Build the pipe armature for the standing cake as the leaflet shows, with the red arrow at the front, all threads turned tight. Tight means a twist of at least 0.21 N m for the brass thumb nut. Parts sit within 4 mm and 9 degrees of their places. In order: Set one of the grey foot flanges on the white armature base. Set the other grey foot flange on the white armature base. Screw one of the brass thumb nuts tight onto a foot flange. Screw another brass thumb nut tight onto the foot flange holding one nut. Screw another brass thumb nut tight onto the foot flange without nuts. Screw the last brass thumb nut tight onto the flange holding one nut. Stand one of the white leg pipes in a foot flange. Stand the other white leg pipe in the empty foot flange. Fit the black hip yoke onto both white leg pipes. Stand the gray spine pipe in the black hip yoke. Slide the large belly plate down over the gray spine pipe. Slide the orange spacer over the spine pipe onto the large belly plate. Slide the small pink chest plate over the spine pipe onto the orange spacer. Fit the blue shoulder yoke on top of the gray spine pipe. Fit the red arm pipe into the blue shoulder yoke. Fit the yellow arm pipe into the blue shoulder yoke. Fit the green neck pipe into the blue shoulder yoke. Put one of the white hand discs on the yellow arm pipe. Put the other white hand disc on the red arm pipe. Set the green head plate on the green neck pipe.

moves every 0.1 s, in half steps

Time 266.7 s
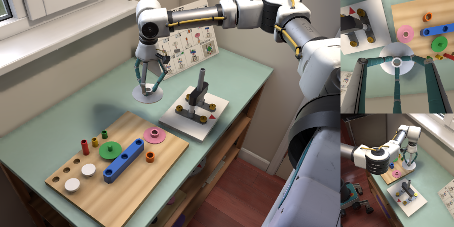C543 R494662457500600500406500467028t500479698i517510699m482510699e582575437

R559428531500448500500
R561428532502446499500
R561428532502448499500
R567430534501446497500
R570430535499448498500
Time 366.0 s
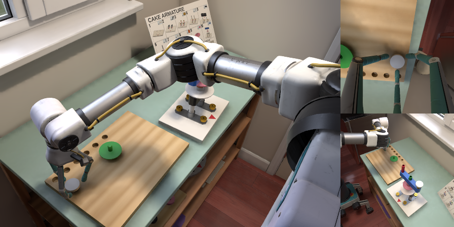C543 R439696375500600500415500447057t500465699i530517699m470517699e521598408

Rt500502500i498499500m502499500
Rt500508500i493496500m506496500
Rt500501500i499499500m501500500
Rt500505499i493496499m507496499
Rt500502500i498499500m501500500
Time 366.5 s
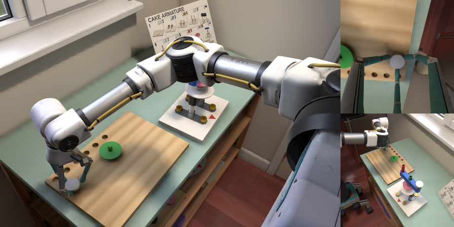C543 R439696375500600500415500447044t500471699i524514699m475514699e521598408

Rt500504501i496498501m503498501
Rt500500501i499500500m501500500
Rt500504499i494496498m506496499
Rt500508497i489493496m511493497
Rt500510497i487492496m513493496
hold
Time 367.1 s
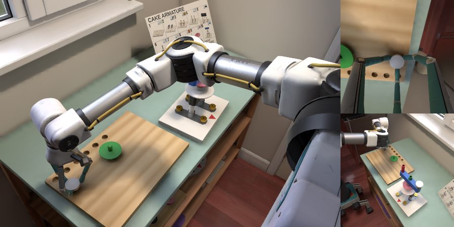C543 R439696375500600500415500447040t500473699i523513699m477513699e521598408

hold
R501484497m511493497
R504466500
R518438515
R536416532e538450548
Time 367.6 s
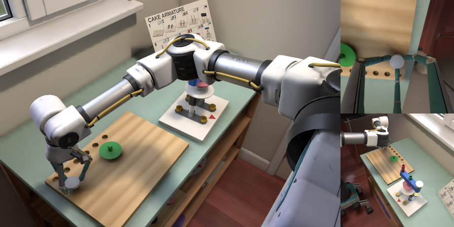C543 R439692375500600500415500447040t500473699i523513699m477514699e522596410

R557402553e561440565
R569396567500498500500e573436569
R580398574
R583400580
R586404580
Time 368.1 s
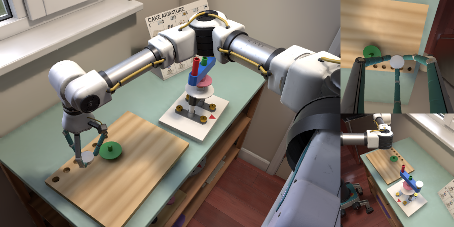C543 R450675386500600500415500447040t500473699i523513699m477513699e536585423

R587404582
R590408583e602450548
R590410583501498497500e609450545
R592412584e610452537
R592414584
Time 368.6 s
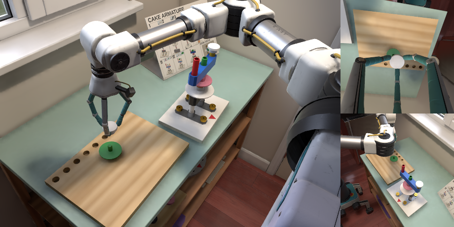C543 R468656405500600500416500446040t500473699i523513699m477513699e556575433

R593412586500498500500
R593414586
R593418586500498500500
R593418586
R596420586501498497500i488493497m511492497
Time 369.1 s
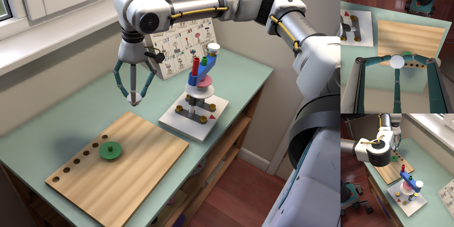C543 R486641422499600500416499445040t500473699i523513699m477513699e577569437

R596420586e600474499
R599422587
R599424587
R599426587500498500500
R600430586
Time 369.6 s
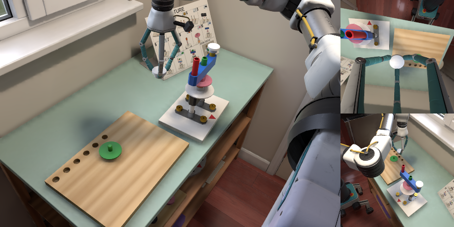C543 R504626439500600500417500444040t500473699i522513699m477513699e596565436

R598438583
R592446575i489492497
R581460563
R568470552
R554484536
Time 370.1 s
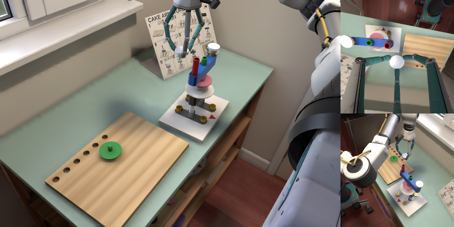C543 R521617454499600500417499444040t500473699i522513699m477513699e609566434

R541494525
R530502513
R519506505e518500495
hold
R505502497
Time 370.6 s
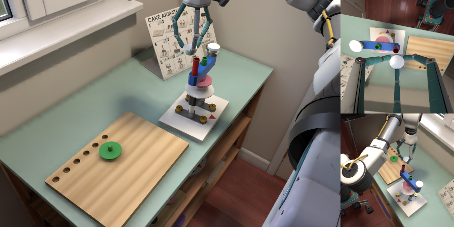C543 R527617458500600500417500444040t500473699i522513699m477513699e613566433

R503500496
hold
hold
hold
R510500492
R519504489
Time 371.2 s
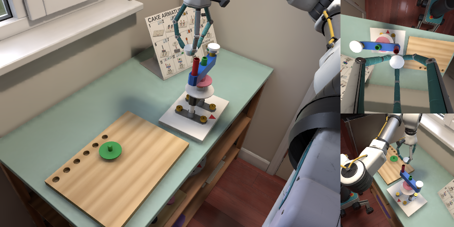C543 R528618458500600500417500444040t500473699i522513699m477513699e614566433

R529506486
R532508484
R529508486
R521508488
R514508492
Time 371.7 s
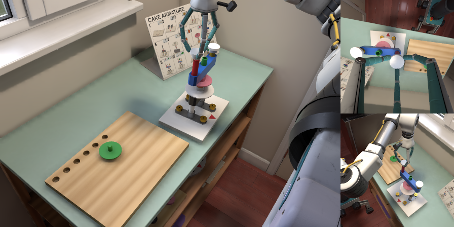C543 R533620456500600500417500444040t500473699i522513699m477513699e619567431

R506508494
R503510496
R501510497i489491497
R501512497
R501514497
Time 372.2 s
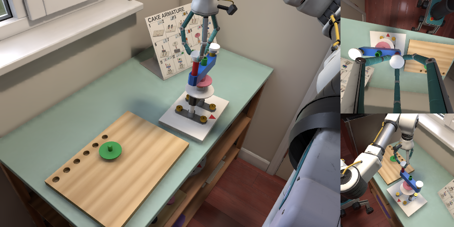C543 R534622456500600500417500444040t500473699i523512699m477513699e620568431

R501514497
R500514496
hold
hold
hold
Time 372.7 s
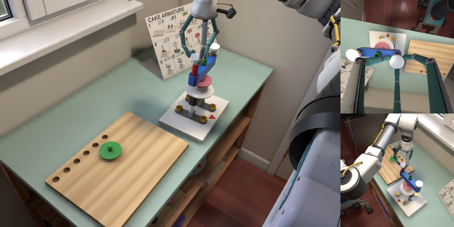C543 R534625456500600500417500444040t500473699i523512699m477513699e620569431

hold
Rt500504499i494496498m506496498
R501498497t500500501i500500501m500500501
Rt500499500i501500500m499501500
Rt500499500i501501500m499501500
Rt500498499i502501499m498501499
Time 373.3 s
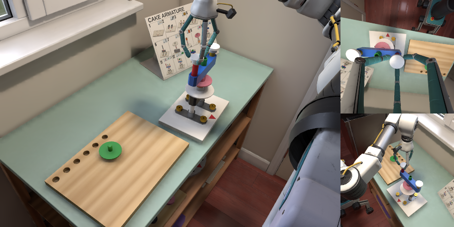C543 R534625456500600500417500444044t500471699i525513700m475514699e620569431

Rt500498500i502501500m498501500
Rt500495500i506504500m495503500
hold
hold
hold
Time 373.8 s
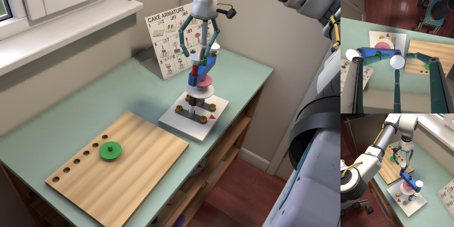C543 R534625456500600500417500444056t500466699i531517699m470517699e620569431

Rt500499500
hold
hold
R500482496t500505500i495498500m504498500
R500466496t500511500i490495500m509495500
R490440490500498500500t500511500i490494500m510494500
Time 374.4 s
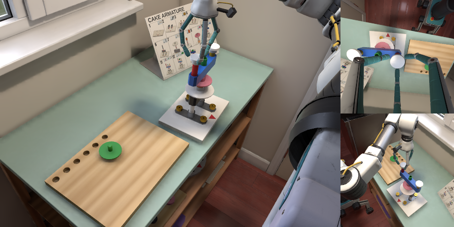C543 R534624456500600500417500444051t500468699i528516699m473516699e620569431

R479424482t500501500i498499500m501499500
R451436465t500505499i493496498m507496498
R426462449t500504500i497498500m503498500e439476518
R403502437t500503501e427482520
R393534431t500500501i499499500m500500501e424490519
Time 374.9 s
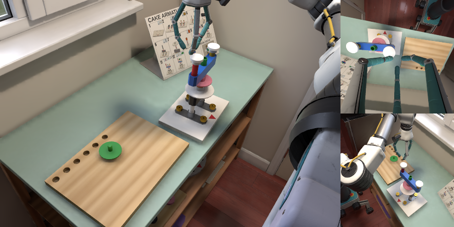C543 R524614450500600500418500443029t500479699i518510699m482510699e611565433

R390560429500498500500t500505499i492496498m507496498e417500519
R391576428t500501500i500500501m500500501e416510517
R394586428i503502501e416514514
R398592431501498502500
R401596434m499501500
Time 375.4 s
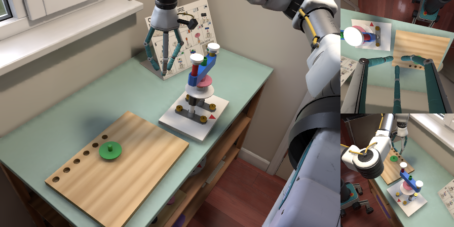C543 R505626438501600500418501443027t500480699i517510699m483510700e594565436

R404600434501498502500
R405604436
R406606438501498502500
R409608439e408540494
R411610439499498503500e407542490
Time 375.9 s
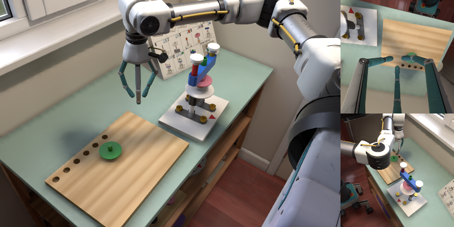C543 R487646427501600500419501442028t500480699i518510699m482510700e575572437

R412612441
R416614444501498502500
R423610449501498502500
R433604453
R445590462501498502500
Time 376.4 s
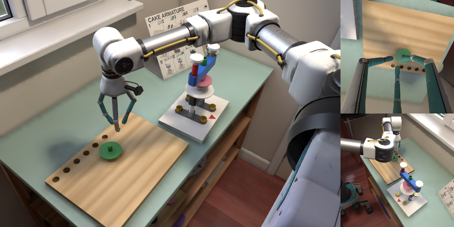C543 R470668416501600500419501441028t500480699i518510699m482510700e558582433

R458578470
R472560479
R480546484e477524488
R490534490e484512493
R492522493e490510494
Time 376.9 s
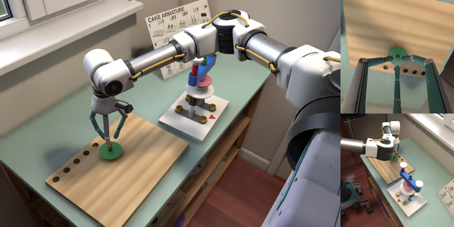C543 R463683411500600500420500440028t500480699i518510699m482510700e550588430

R497514495e496506497
hold
R501502497
hold
hold
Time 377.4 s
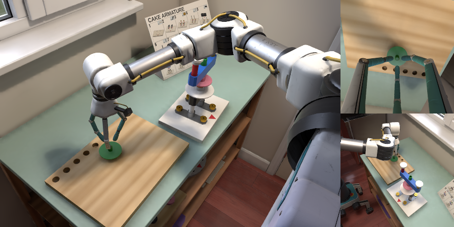C543 R463685411500600500420500440028t500480699i518510699m482510700e550588429

hold
R501508497
R503520496
R503532496
R501536497
R499530498500500500500
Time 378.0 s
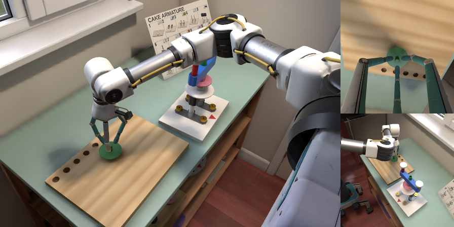C543 R463688411500600500420500440028t500480699i518510699m482510700e550591429

R501522497
R501514497
hold
hold
Rt500503500i498499500m502498500
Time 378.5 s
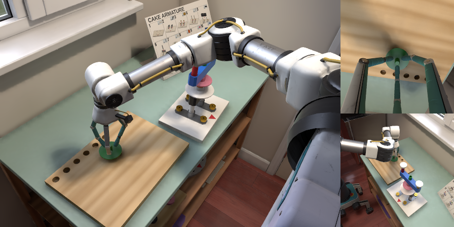C543 R463692411500600500420500440028t500480699i518510699m482510700e549592428

Rt500508500i493496500m507496500
Rt500503500i498499500m502499500
Rt500505499i494496498m507496498
Rt500502500i498499500m502499500
Rt500504501i497498501m503498501
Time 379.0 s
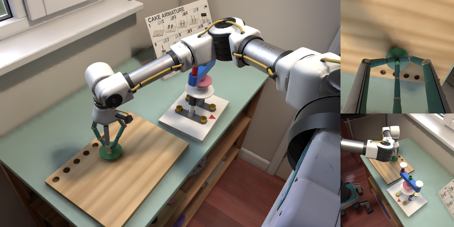C543 R463692411500600500420500440014t500487699i512507698m489507699e549593428

Rt500501500i499500500m501499500
Rt500504498i494497497m507496497
Rt500508496i489493495m512493494
Rt500509496i488493495m513493494
hold
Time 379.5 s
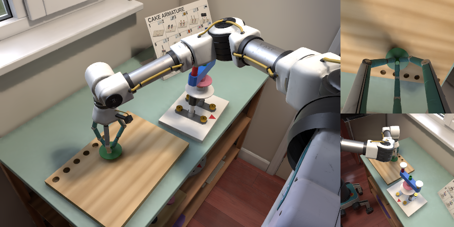C543 R463692411500600500420500440011t500488698i511506698m490506699e549593428

Rm511494495
hold
hold
R501482497
R503462501
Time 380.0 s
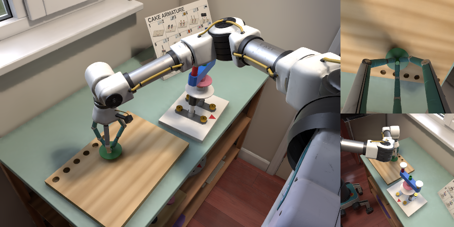C543 R463691411500600500420500440011t500489698i511506698m490506698e549592428

R510430513500498500500
R520404528500496500500
R531382544500494500500e549440526
R540372556500494500500e558434527
R547370563500494500500e562434525
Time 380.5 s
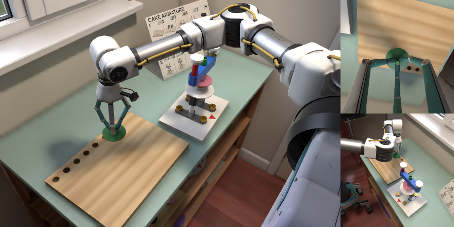C543 R466675417500600500421500438011t500489698i511506698m490506698e556584432

R550370569499494498500e564438521
R554374573499492498500e567442518
R557376574499492498500
R560378574502492499500
R563380577502492499500
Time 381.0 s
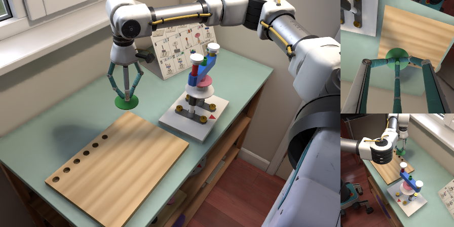C543 R478649433500600500425500434011t500489698i511506698m490506698e569573436

R564382579502492499500
R568384581499492498500
R571388582499492498500
R573390583500492500500e557464500
R580396582502492499500e556466498
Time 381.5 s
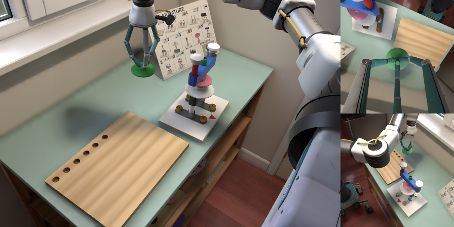C543 R491628450500600500428500430011t500489698i511506698m490506698e580565437

R585400583502492499500e560470497
R592408584502492499500
R599420584500492500500
R610438583500492500500
R617460579
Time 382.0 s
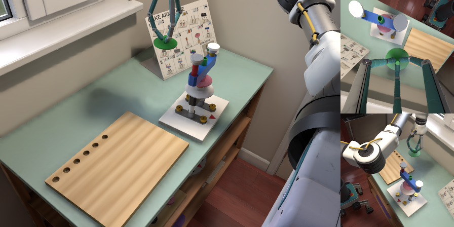C543 R509613466499600500432499426011t500489698i511506698m490506698e592561436

R618492565501494497500
R610520546
R591540527501496497500
R571548513502496499500
R552544503t500507498i487493495
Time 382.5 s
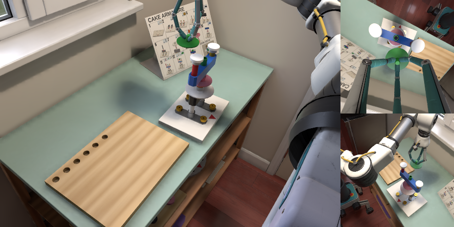C543 R527618475500600500434500424011t500489698i511506698m490506698e607565435

R537538497
R522528495
R515518494
R509510495
hold
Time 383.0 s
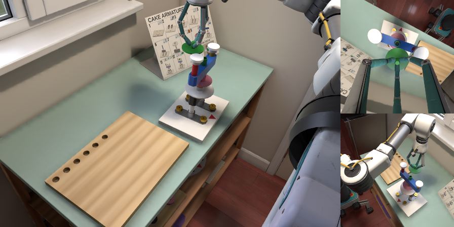C543 R531623475500600500435501424011t500488698i511506698m490506698e612567433

R503500496
hold
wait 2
R515500494
R527502492
R542504488
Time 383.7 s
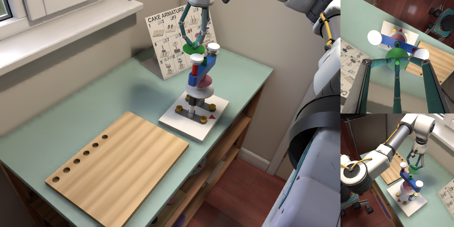C543 R533623475500600500435501424011t500488698i511506698m490506698e614568433

R545504486
R546504488
R542504488
R535504490
R526504490
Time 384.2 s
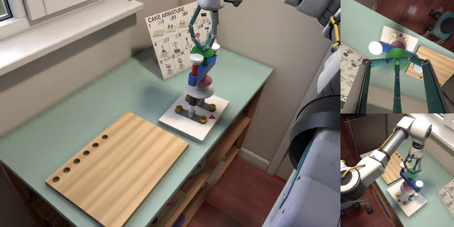C543 R541625473500600501435501424011t500488698i511506698m490506698e621569430

R517506493
R509508495
R503510496
R503512496
R500512496
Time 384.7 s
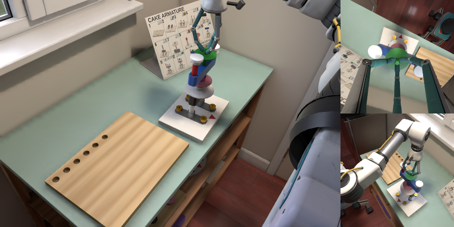C543 R543627473500600500435500424011t500488698i511506698m490506698e623570429

R500512496
R500512496
R501512497
R501508497
hold
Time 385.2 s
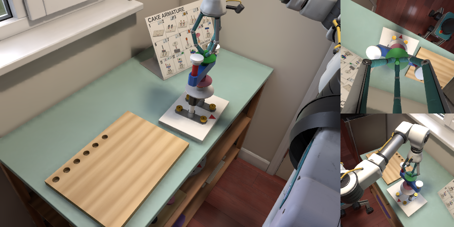C543 R543630473500600500435500424011t500488698i511506698m490506698e624571429

hold
R500498496
hold
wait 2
Rt500505499i491494496m509496497
Rt500502500i497498499m503499499
